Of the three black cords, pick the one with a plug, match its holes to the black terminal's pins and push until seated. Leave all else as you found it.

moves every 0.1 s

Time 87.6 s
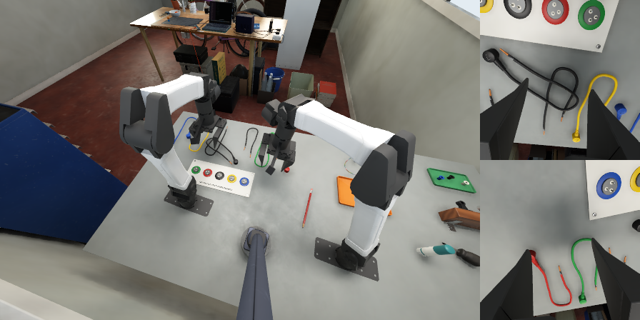C555 R537631331499600497405500532075 L467631361502600500406502533075

L500500500500500500471
L506503499500495501500
L516508498500488502500
L531513494500476503500
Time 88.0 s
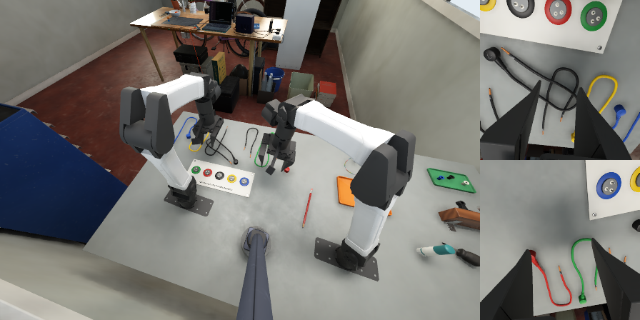C555 R537631331499600497405500532075 L469631360502600500405502530046

L548519489500465503500
L560527486500454503500
L565533486500447503500
L562535489501447503500
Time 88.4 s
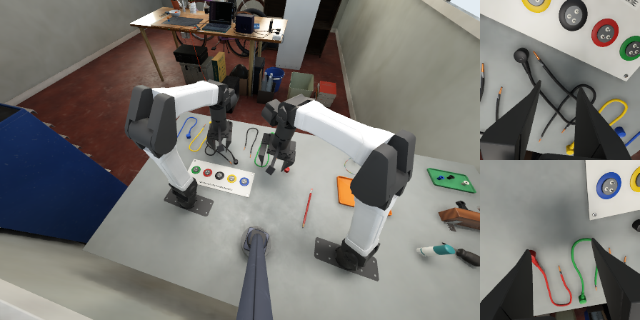C555 R537631331499600497405500532075 L482635355500600499400500504046

L555535494502451503500
L541532499503460502500
L527528503503470502500
L516522505
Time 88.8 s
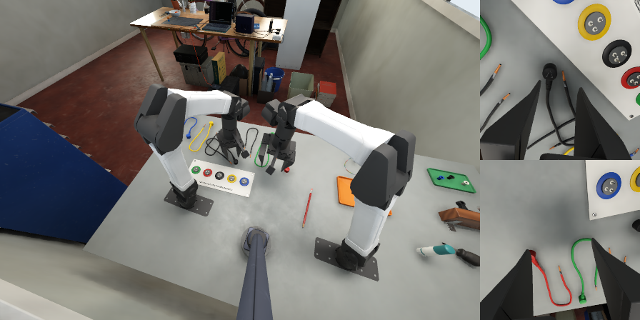C555 R537631331499600497405500532075 L496643352499600499406499466046

hold
hold
L502510503
hold
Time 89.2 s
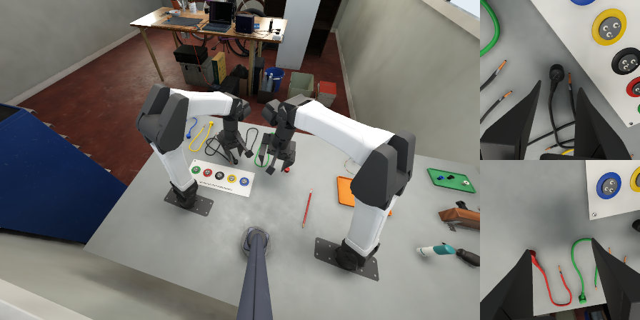C555 R537631331499600497405500532075 L498644353499600500408500460046

L501514499501501501500
L503520497500505499500
L504526496500506499500
L506530498500507498500
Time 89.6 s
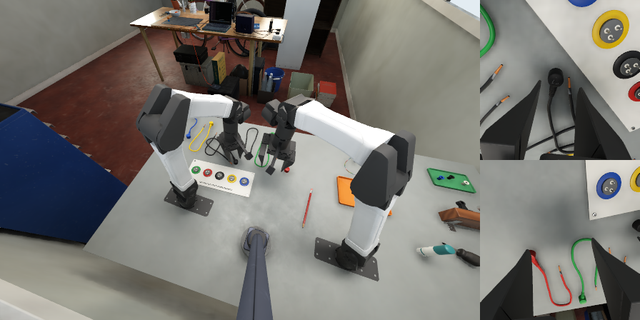C555 R537631331499600497405500532075 L498647352500600500408500461046

L506529499
L506525500
L506519500
L505515500
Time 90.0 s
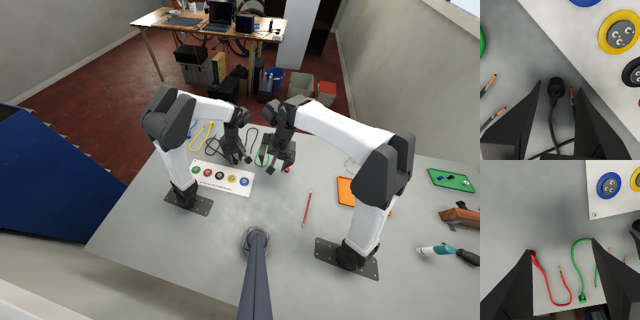C555 R537631331499600497405500532075 L498652353500600501407501463046

L504512500
hold
hold
hold
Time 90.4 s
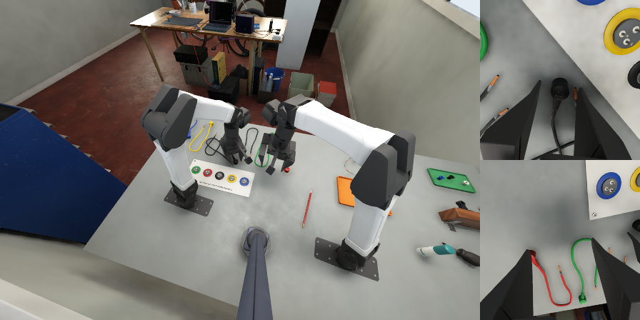C555 R537631331499600497405500532075 L499653353501600502407502463046

L501508496499502500460
L501508496499502500460
L501508496499502500460
L501508496499502500478
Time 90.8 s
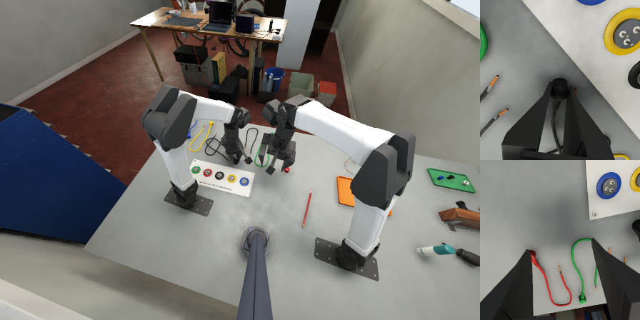C555 R537631331499600497405500532075 L499653353501600502407502463021

hold
L500496496499503499500
L500478495500505498500
L494463490501513497500
L486450481501525497500
L477449472501536497500
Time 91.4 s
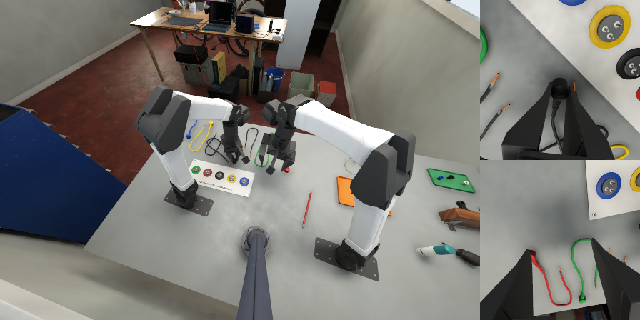C555 R537631331499600497405500532075 L497647352503600503404503472021

L465461461498545499500
L457479453496550502500
L454493450495553503500
L459504454497552503500
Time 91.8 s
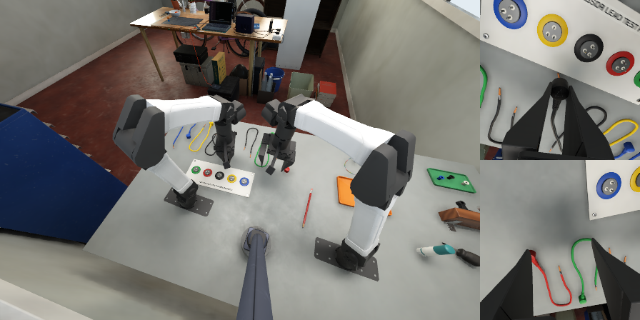C555 R537631331499600497405500532075 L487640342504600504401504512021

L470509466500547500500
L482511479502539497500
L490512487502529497500
L496511493501520497500
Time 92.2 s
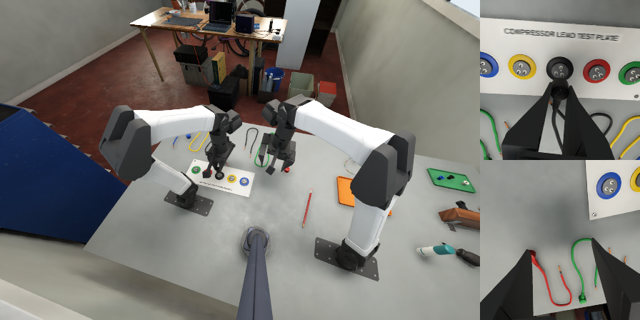C555 R537631331499600497405500532075 L480643335504600502410502544021

L502508497
L504505499501509496500
hold
hold
